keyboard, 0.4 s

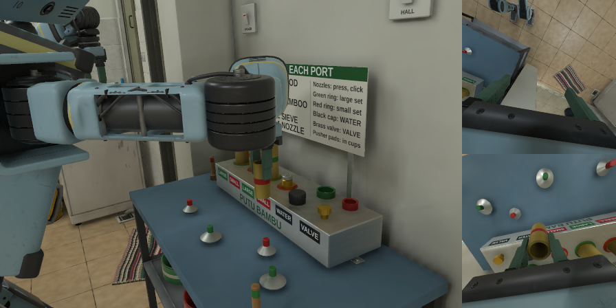R 51 300 794, 0 100 -1, -46 1 89, 36. L -450 117 1199, 0 100 1, -66 -1 75, 110. Base. Camera 463, -2 30 95, 100 7 0

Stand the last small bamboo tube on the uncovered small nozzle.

R> d55 r37 w67 x10
